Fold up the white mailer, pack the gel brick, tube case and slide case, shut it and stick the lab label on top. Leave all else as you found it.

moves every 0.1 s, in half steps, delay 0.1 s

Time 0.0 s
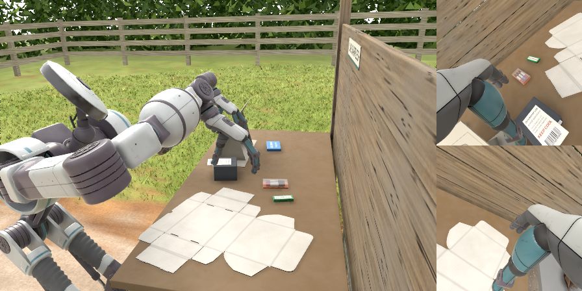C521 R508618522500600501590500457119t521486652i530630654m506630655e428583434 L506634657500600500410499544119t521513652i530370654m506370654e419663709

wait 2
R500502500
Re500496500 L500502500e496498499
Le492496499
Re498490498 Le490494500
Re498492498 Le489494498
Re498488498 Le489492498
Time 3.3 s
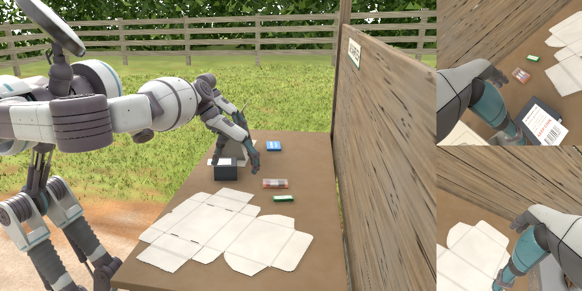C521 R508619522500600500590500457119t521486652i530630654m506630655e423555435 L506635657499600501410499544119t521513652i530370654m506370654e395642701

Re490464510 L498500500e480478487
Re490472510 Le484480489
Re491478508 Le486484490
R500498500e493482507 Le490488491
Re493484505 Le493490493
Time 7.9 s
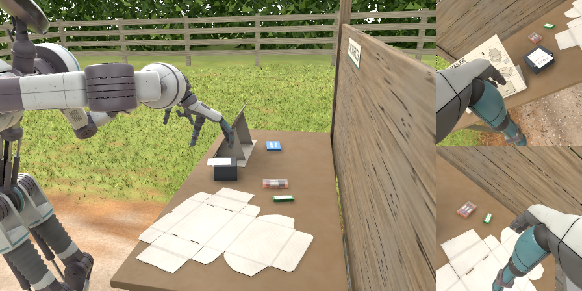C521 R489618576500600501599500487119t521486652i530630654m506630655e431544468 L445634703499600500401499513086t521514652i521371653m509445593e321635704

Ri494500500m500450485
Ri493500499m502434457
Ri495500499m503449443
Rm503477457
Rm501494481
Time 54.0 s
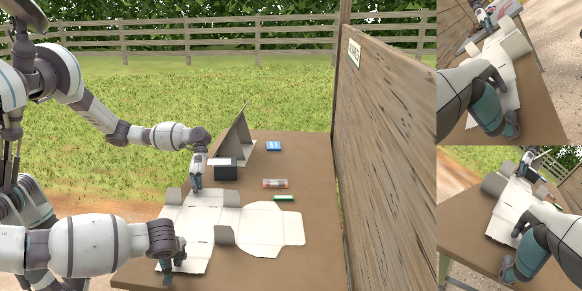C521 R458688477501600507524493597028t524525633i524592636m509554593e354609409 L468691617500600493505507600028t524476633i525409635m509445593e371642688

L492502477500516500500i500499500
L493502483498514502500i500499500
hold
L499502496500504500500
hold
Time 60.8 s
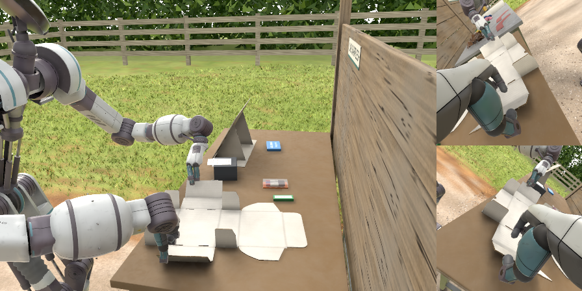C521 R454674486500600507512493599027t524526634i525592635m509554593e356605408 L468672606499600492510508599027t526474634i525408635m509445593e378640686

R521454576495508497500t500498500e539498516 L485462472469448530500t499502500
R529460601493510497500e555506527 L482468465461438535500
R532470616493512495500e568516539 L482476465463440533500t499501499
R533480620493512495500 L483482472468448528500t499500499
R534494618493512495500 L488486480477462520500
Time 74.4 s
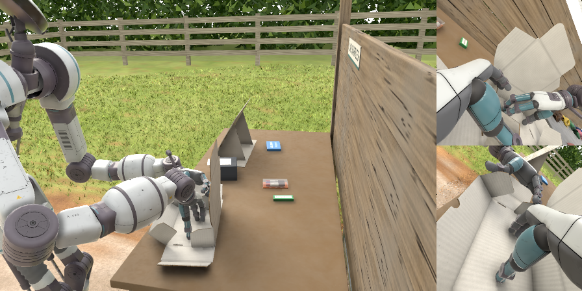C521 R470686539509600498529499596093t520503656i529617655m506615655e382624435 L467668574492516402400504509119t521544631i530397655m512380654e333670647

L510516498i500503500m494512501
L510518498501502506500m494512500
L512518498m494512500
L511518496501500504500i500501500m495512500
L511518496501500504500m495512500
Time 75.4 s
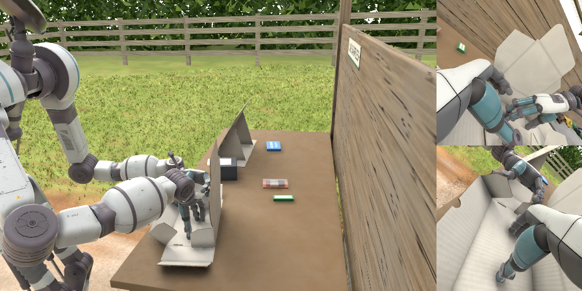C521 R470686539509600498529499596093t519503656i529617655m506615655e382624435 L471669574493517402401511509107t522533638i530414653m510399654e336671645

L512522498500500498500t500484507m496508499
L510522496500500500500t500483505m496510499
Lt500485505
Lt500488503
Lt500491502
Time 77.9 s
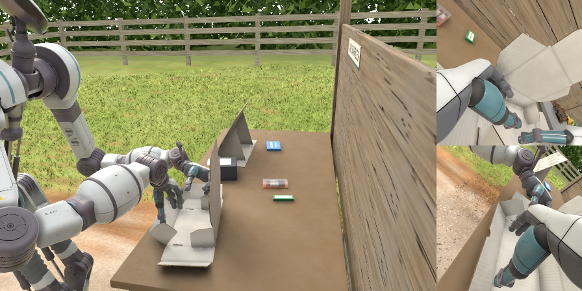C521 R449673541508600496529502596105t521495653i530620654m506621655e374620426 L474665574489519402401486508048t522483657i530419652m508410653e342667655

hold
R498504500
L498508500
hold
R486502502 L498510500499500508500
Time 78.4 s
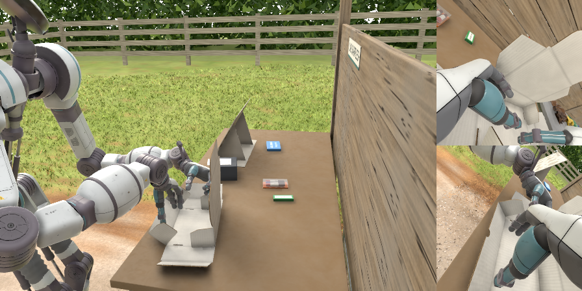C521 R449673541508600496529502596105t521495653i530620654m506621655e375620426 L474664574489518402401486508048t522483657i530419652m507411653e343667655

R462502504 L496516499499502520500
R426498508 L496518499500502524500
R395494514 L498516498502500522500
R387500515 L497516496503500516500
R402518511
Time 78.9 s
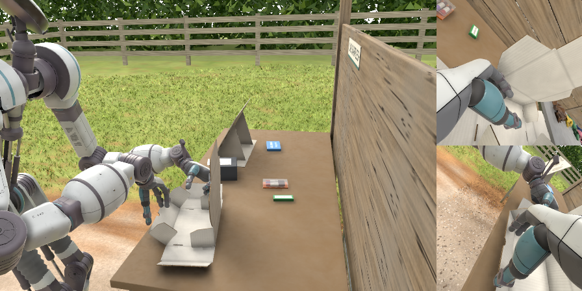C521 R436672542508600496529502596105t521495653i530620654m506621655e369620423 L474664574487517402403476509048t522483657i530419652m509411653e344666657

R432536507
R462548504
R492542501
R518524499
R532502499
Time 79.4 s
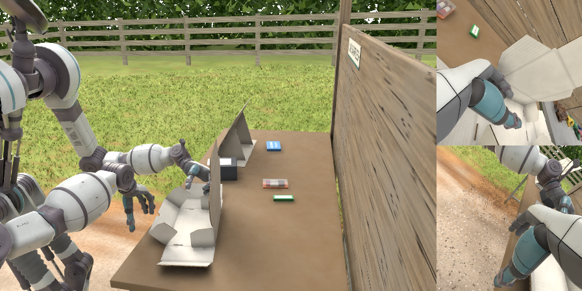C521 R421681544508600495529502596105t521495653i530620654m506621655e359624421 L474664573487518402404475508048t522483657i530419652m509411653e345666658

R534486498
R534478496
R534476496
R536478496
R538482496
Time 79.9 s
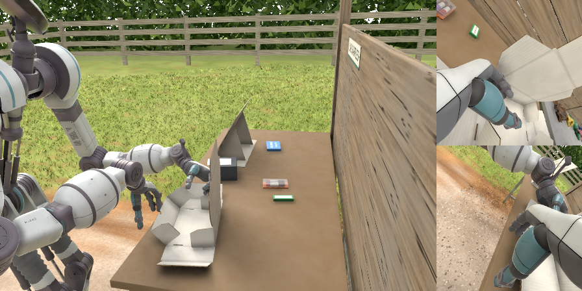C521 R429676543508600496529502596105t521495653i530620654m507621655e364623422 L474664573487518402404475508048t522483657i530419652m509411653e345666658

R540488495
R540492497
R538496498m498500499e521492507
R534500496e519492505
R526500496
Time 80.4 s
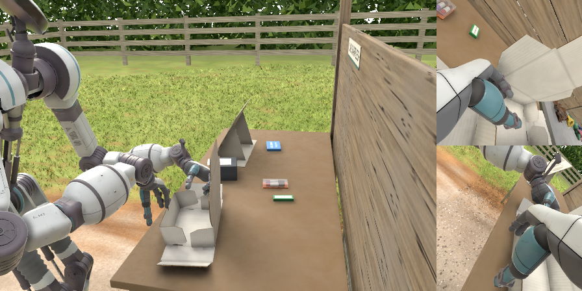C521 R437673543508600496528502596105t521495653i530620654m507620654e369621423 L474664573487518402404475508048t522483657i530419652m509411653e345666658

R514504498m498501500
R508504499m498501501
R506504499
hold
Rm498500500
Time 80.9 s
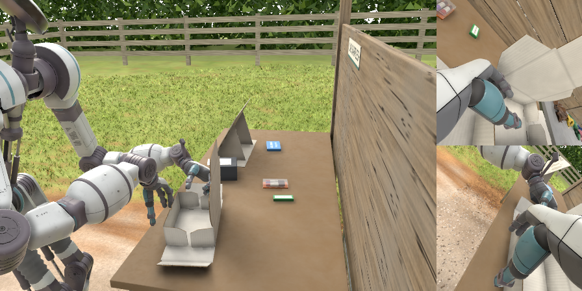C521 R440673542508600496528501596105t521495653i530620654m506621654e371620424 L474664573487518402404475508048t522483657i530419652m509411653e345666658

hold
hold
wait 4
Rt500499500i500501500m499501500 L494524499498500498500
Rt500498500i500502500m499502500 L490528500498500486500
L490534500498500476500
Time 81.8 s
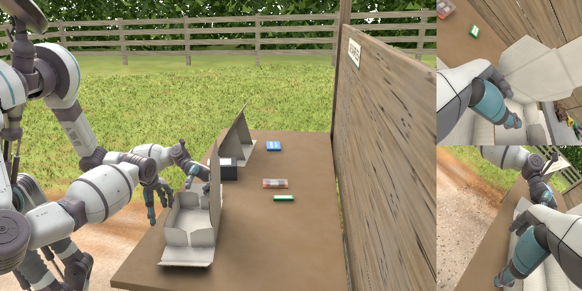C521 R440673542508600496528502596106t521495653i530621654m505621654e371620424 L473664574487518402403477509048t522483657i530419652m509411653e344666657

Rm499502500 L492536501497500472500
Rm499502500 L494536499495500472500
L496534499496500476500
L498532498497502482500
Rm500502500 L498530500498502488500
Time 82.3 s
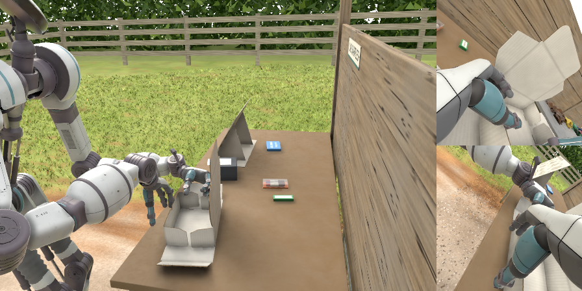C521 R440673542508600496528502596109t521493653i530622654m505622654e371620424 L472668574493517402401506509049t522483657i530419652m509410653e338670648

R498500500 L500528500499500494500
R494490501 L500526498500500498500
R491468495
R497448484m500499500
R513438455504498501500
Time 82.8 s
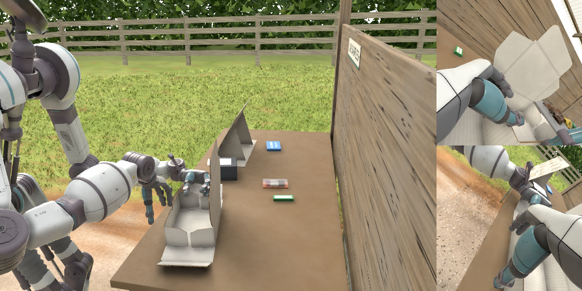C521 R438670542508600496529502596110t521493653i530622654m505624654e370619423 L472669574494517402402516509046t529481657i530419652m509410653e337671644

R532446426511494502500
R551468394515490504500
R565488379519488503500
R572500372521486503500
R572504372519488503500
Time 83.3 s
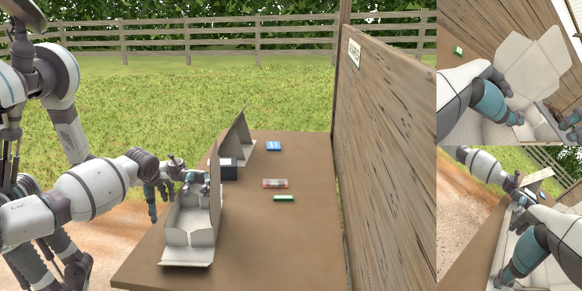C521 R446659523507600505523493597110t521493653i530622654m505623654e363607412 L471669574494517402402516509046t529481657i530419652m509410653e337671644

R567508371517488503500
R559514372517488503500
R547524380515490504500
R533530395511492502500e494502499
R521530419506494501500e498500498
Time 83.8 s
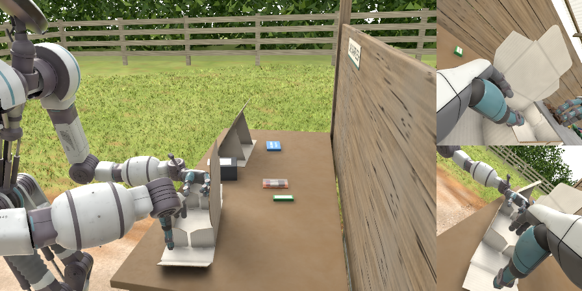C521 R460660491504597522513477597110t521493653i530622654m505623654e357605408 L472669574494517402402516509046t529481657i530419652m509410653e337671645

R515522445
R508514474500500502500
R505506493
hold
hold
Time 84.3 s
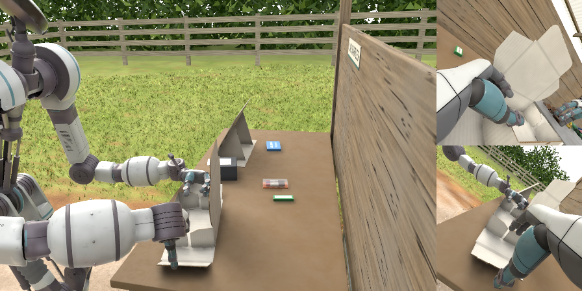C521 R462665479503596526511474596110t521493653i530622654m505623654e357606408 L472669574494517402402516509046t529481657i530419652m509410653e337671645

hold
R504504499
Rt500502500i500497500m500498500 Lt493504500i500499500m497501500
R504510499t500505500i500494500m500495500 Lt493507499i500497500m497500500
R502518500t500505500i500494500 Lt493509499i500496500m497499500
R502524500t500504500i500494500m500495500 Lt493510499i500496501
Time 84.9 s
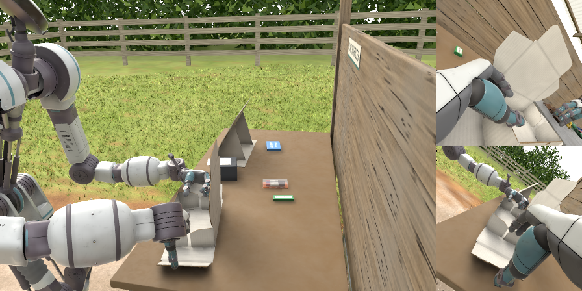C521 R462665479503597526511474596102t521497653i530618654m505620654e357606408 L472669574494517402402516509049t530483657i530417652m509410653e337671645

R504524499t500505500i500494500m500495500 Lt492510499
R504524501i500494500m500495500 Li500498501
R504524501t500504500i500494500m500495500 L502524500t491507499m497499501
R502524502t500504500i500494500m500495500
R502522500t500504500i500494500m500495500 Lt491506499
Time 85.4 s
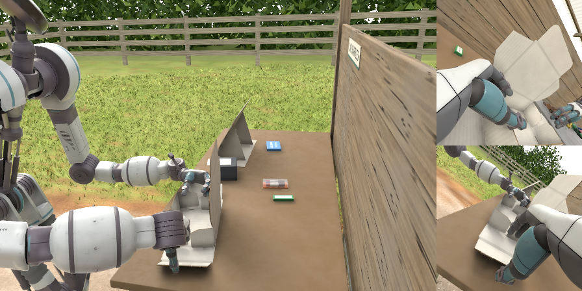C521 R462671479503597526511474596087t521503653i530608654m506612654e357608410 L472669574494517402402516509058t531489657i530414654m509409653e337671645

R502524500t500504500i500494500m500495500 Lt491506499i500499500
R504524499t500504500i500494500m500495500 Lm497499500
R504524501t500504500i500495500m500495500
R504522501t500504500i500495500m500495500
R504522499t500504500i500495500m500495500
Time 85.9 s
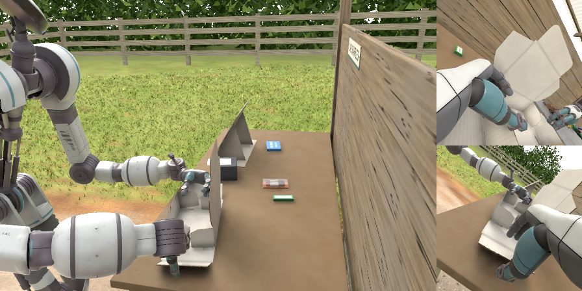C521 R462676479503597526511474596072t521509653i530599654m506604655e357610411 L472669574494517402402516509060t532491657i530413654m509409653e337671645

R504524499t500504500i500495500m500495500
R502526500t500504500i500495500m500495500
R502526502t500505500i500496500m500495500
R504514511506500499500t500505500i500496500m500495500e503506506
R506500523512500498500t500505500i500496500m500495500
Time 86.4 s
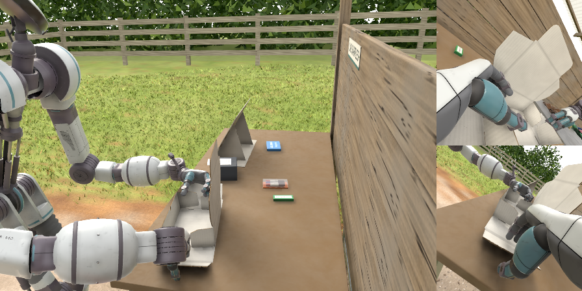C521 R462682479503597526511474596058t522516653i530592654m506596655e357613412 L472669574494517402402516509061t532492657i530413654m509409653e337671645

R507492529512500498500t500505500i500496500m500495500
R505494532510500500500t500505500i500496500m500495500
R507494527t500505500i500496500m500495500
R506498523t499500500i500496500m500495500
R505500515t500499500i500496500m500495500
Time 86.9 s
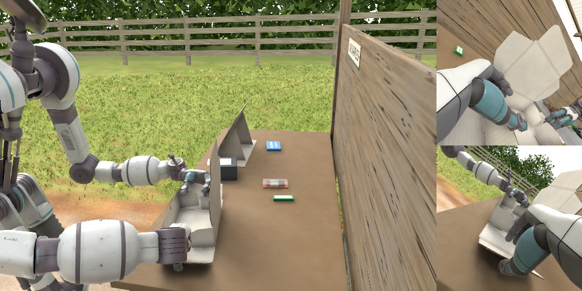C521 R463680486504594534511466594044t522522653i530585654m506588655e358615414 L472669574494517402402516509061t532492657i530413654m509409653e337671645

R504500511i500496500m500495500
R503496508i500496500m500495500
R503490508494500501500i500496500m500495500
R505478515482500503500i500496500m500495500
R507466527468500503500i500496500m500495500
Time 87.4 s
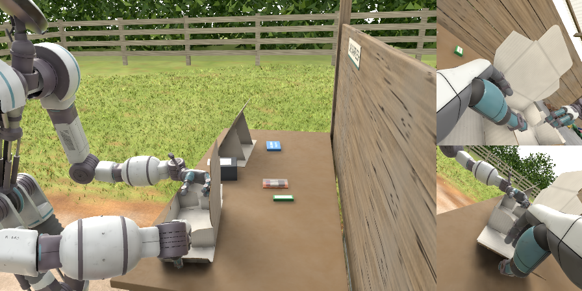C521 R463678489504595531511469594039t521520653i530579654m506580655e359615414 L472669574494517402402516509061t532492657i530413654m509409653e337671645

R509456541460500503500i500496500m500495500 L502516500
R509454551456500503500i500496500m500495500e559454502 L502510500
R510454561452500506500i500495500m500495500 L502502500
R509458567450500506500i500495500m500495500 L502498498
R510466573452500506500i500495500m500495500
